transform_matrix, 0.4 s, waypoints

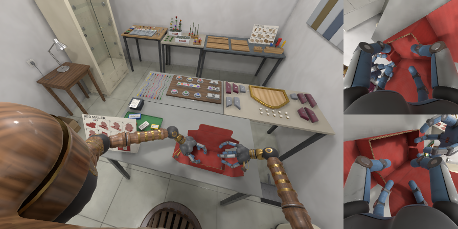R 608 -170 114, -3 79 -61, 76 41 50, 79, tips 0 -49 179, 49 0 179, 0 50 179, -46 0 178. L 546 -7 111, 5 -70 -71, -25 68 -69, 81, tips 0 50 179, 50 0 179, 0 -50 179, -50 0 179. Base. Camera 106 28 1030, 60 23 -76, 36 -93 0
right matrix: -0.650 0.760 -0.028 0.608 0.447 0.411 0.794 -0.170 0.615 0.504 -0.607 0.114; gripper: 0.079; thumb: 0.000 -0.049 0.179; index: 0.049 0.000 0.179; middle: 0.000 0.050 0.179; ring: -0.046 0.000 0.178
left matrix: -0.967 -0.252 0.047 0.546 -0.211 0.679 -0.703 -0.007 0.146 -0.689 -0.710 0.111; gripper: 0.081; thumb: 0.000 0.050 0.179; index: 0.050 0.000 0.179; middle: 0.000 -0.050 0.179; ring: -0.050 0.000 0.179
base: 0.000 0.000 0.000

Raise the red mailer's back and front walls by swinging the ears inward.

right matrix: -0.680 0.729 -0.078 0.597 0.397 0.456 0.796 -0.174 0.616 0.511 -0.600 0.108; gripper: 0.080; index: 0.050 0.000 0.178; ring: -0.057 -0.006 0.180
left matrix: -0.967 -0.250 0.049 0.544 -0.207 0.658 -0.724 -0.009 0.149 -0.710 -0.688 0.104; gripper: 0.094; thumb: 0.000 0.063 0.181
